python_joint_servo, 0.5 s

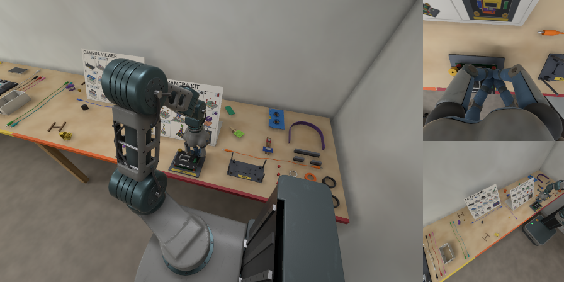R joints 26 73 16 128 0 37 121, 155 -375 70, 0 0 -100, -76 65 0, 4, tips 0 -12 156, 10 0 155, 0 11 155, -9 0 155. Torso joints 584. Base. Head -74 50. Camera -40 89 752, 17 -61 -77, -96 -27 0
arm.servo_j([0.459, 1.283, 0.272, 2.225, 0.004, 0.644, 2.109])
arm.gripper.move(0.004)
arm.move_thumb(0.000, -0.012, 0.156)
arm.move_index(0.010, 0.000, 0.155)
arm.move_middle(0.000, 0.011, 0.155)
arm.move_ring(-0.009, 0.000, 0.155)
torso.move(0.584)
base.move(0.000, 0.000, 0.000)
head.move(-1.299, 0.878)

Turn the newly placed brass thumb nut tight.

arm.servo_j([0.426, 1.321, 0.269, 2.204, 0.002, 0.669, 2.779])
arm.gripper.move(0.000)
arm.move_thumb(0.000, -0.006, 0.153)
arm.move_index(0.002, 0.000, 0.152)
arm.move_middle(0.000, 0.004, 0.152)
arm.move_ring(-0.001, 0.000, 0.151)
